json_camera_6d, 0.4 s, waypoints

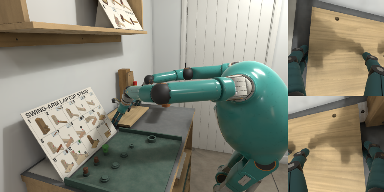R -84 82 1358, -51 83 24, 34 -5 94, 125, tips 0 -72 145, 12 71 146, -12 70 147. L -160 144 1176, -36 71 61, 38 -49 79, 125, tips 0 72 146, 12 -71 147, -12 -70 146. Base. Camera 510, -3 -96 -29
{"right": {"position": [-0.084, 0.082, 1.358], "rotation": [-0.786, -0.562, 0.257, 0.345, -0.054, 0.937], "gripper": 0.125, "thumb": [0.000, -0.072, 0.145], "index": [0.012, 0.071, 0.146], "middle": [-0.012, 0.070, 0.147]}, "left": {"position": [-0.160, 0.144, 1.176], "rotation": [-0.855, -0.511, 0.089, 0.375, -0.490, 0.787], "gripper": 0.125, "thumb": [0.000, 0.072, 0.146], "index": [0.012, -0.071, 0.147], "middle": [-0.012, -0.070, 0.146]}, "base": [0.000, 0.000, 0.000]}

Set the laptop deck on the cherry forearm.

{"right": {"position": [-0.085, 0.083, 1.355], "rotation": [-0.786, -0.562, 0.258, 0.345, -0.053, 0.937], "gripper": 0.126, "thumb": [0.000, -0.072, 0.145], "index": [0.012, 0.071, 0.146], "middle": [-0.012, 0.071, 0.146]}, "left": {"position": [-0.158, 0.143, 1.179], "rotation": [-0.855, -0.511, 0.090, 0.376, -0.490, 0.787], "gripper": 0.125, "thumb": [0.000, 0.071, 0.146], "index": [0.012, -0.070, 0.146], "middle": [-0.012, -0.070, 0.146]}, "base": [0.000, 0.000, 0.000]}
